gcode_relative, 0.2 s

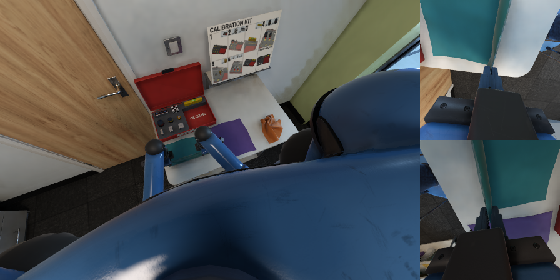R 359 -99 71, 1 0 -100, 100 -5 1, 10. L 373 110 72, 0 0 -100, -100 5 0, 3. Base. Head -22 66. Camera 85 -22 864, 38 -15 -91, -37 -93 0

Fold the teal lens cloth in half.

T1 G91 G1 X17.8 Y-1.5 Z1.9 A0.0 B0.0 C0.0 S6.9
T2 G91 G1 X17.8 Y-1.5 Z1.8 A0.0 B0.0 C0.0 S3.4
